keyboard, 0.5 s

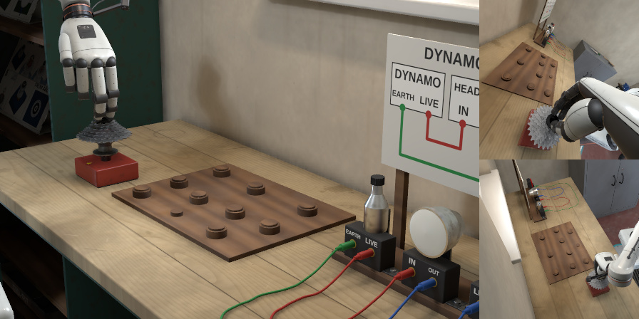R -296 427 1643, 0 100 2, 37 2 -93, 11, tips 20 50 177, 34 83 178, 9 83 178, -14 57 94, -31 55 85. Camera 581, 0 31 95, 100 1 0

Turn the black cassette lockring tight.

> d1 r13 q6 z2 thumb -2 1 0
